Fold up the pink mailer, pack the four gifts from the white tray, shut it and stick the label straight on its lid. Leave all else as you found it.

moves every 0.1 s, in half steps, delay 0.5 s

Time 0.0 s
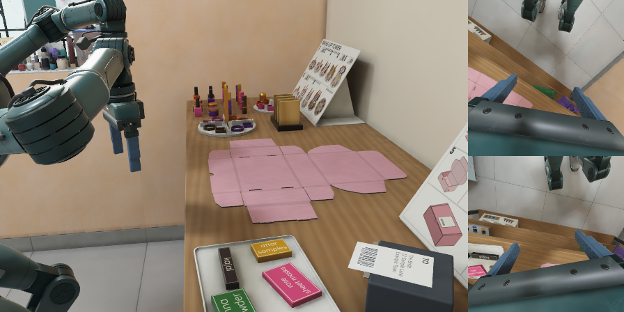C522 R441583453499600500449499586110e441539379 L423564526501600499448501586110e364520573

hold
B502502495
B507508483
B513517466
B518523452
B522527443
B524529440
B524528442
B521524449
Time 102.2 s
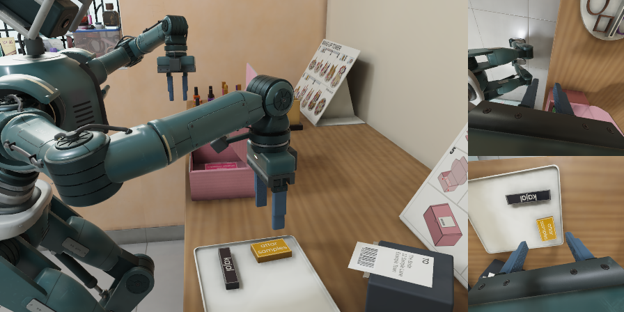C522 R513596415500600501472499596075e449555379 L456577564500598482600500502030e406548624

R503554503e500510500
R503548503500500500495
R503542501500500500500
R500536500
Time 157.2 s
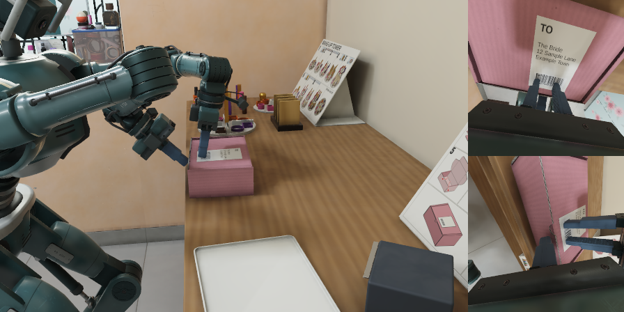C522 R466604499570571505571430505000e462534437 L477598500480598498507500400026e451550566

R491466495500500511513 L502440582500500489505e466466566
R504450485498500521500 L499448590501500488500e455452571
R518436472497500532516 L499450590501500488504e451454566
R525432463498500538500 L498450589501500488500
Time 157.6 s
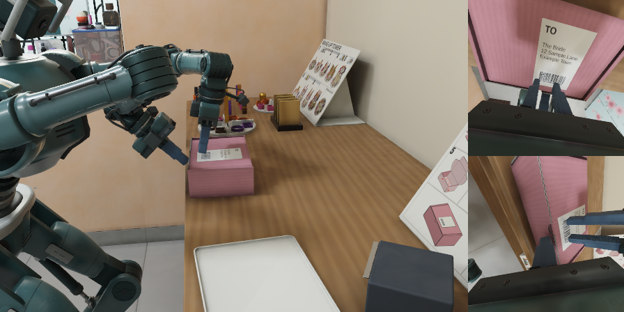C522 R466602499568573505573431505000e462534436 L478593503480598499507500400026e450549567

R529434456498500540506 L498452589501500488503
R531440442502498539500 L497450591501500488500e445472553
R532446429505498535503 L496454583501500488500e443468548
R529454419506498532500 L498472549
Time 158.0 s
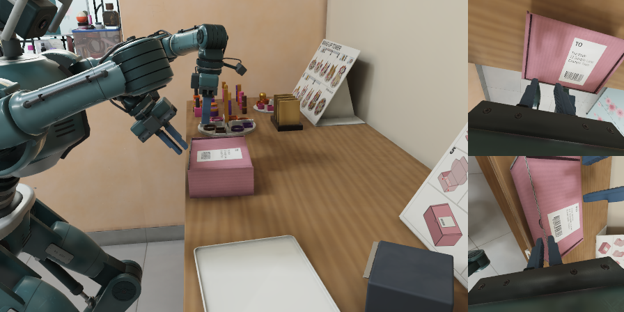C522 R465592497559581504581441506015e461530429 L479580522489599499507500400037e443540580

R530462414505498531504 L501492517
R532464409506498528500
R526466416505498526500
R515478450503500516500
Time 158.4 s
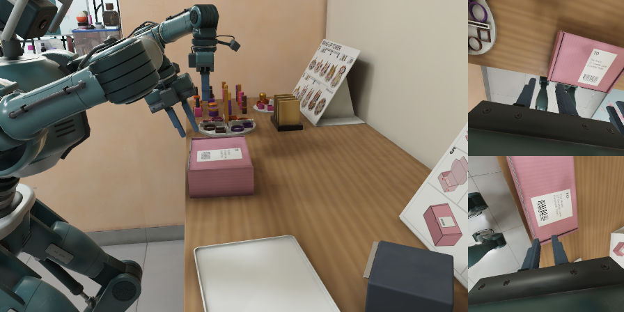C522 R472578485533594505594467507026e458528410 L479569542498600500507500400040e431534593

hold
hold
hold
hold
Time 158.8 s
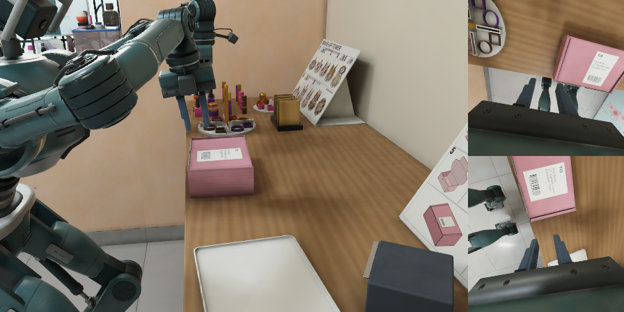C522 R478570469513599510599486507030e453532393 L478567546500600500507500400040e427532597

R502500499500500500500
hold
hold
hold
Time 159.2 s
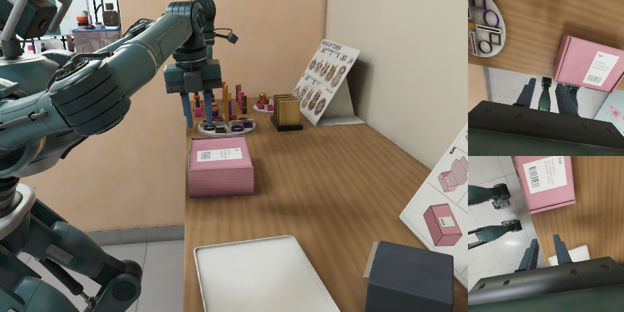C522 R480567462506599511600493507030e451533389 L478567546500600500507500400040e427532596

hold
hold
hold
hold
hold
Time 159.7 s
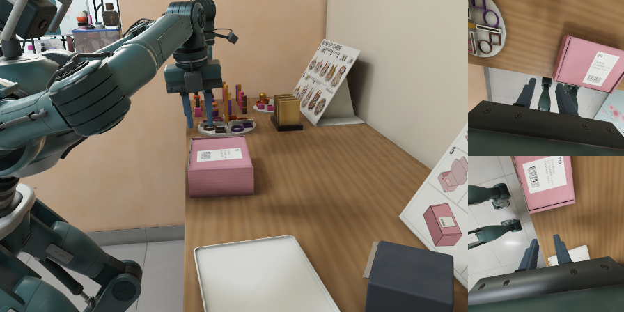C522 R480567462506599511600493507030e451533389 L478567546500600500507500400040e427532596

hold
hold
hold
hold
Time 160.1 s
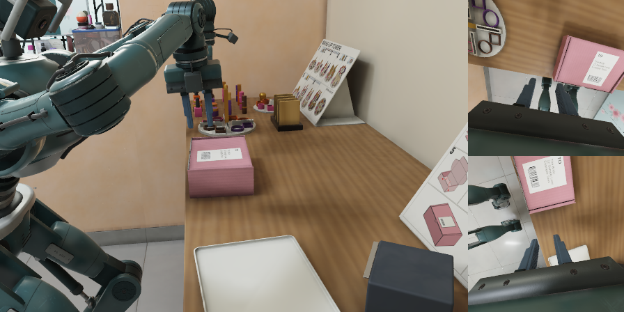C522 R480567462506599511600493507030e451533389 L478567546500600500507500400040e427532596

hold
hold
hold
hold
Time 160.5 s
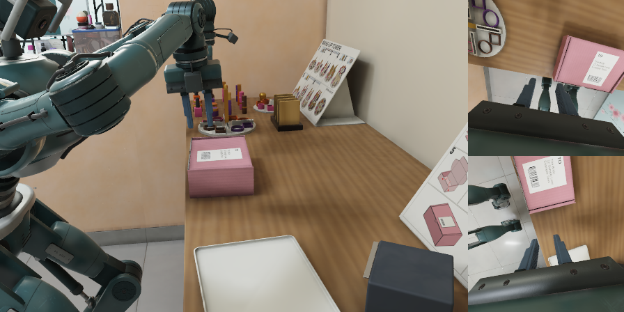C522 R480567462506599511600493507030e451533389 L478567546500600500507500400040e427532596

done
